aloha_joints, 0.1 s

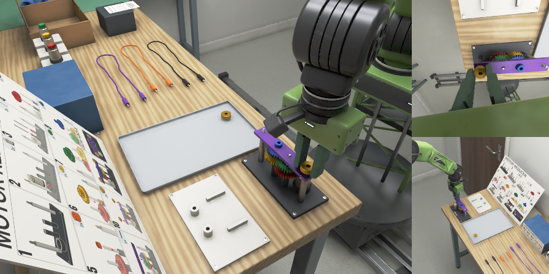R joints -15 29 112 0 39 13, 740 183 91, 0 0 -100, 3 -100 0, 24. Torso joints 552. Camera 1102 401 514, -44 -62 -66, -80 60 -4
[-0.263, 0.511, 1.950, -0.003, 0.678, 0.234, 0.23, 0.552]

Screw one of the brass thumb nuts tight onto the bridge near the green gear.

[-0.263, 0.510, 1.949, -0.004, 0.681, 0.589, 0.00, 0.552]
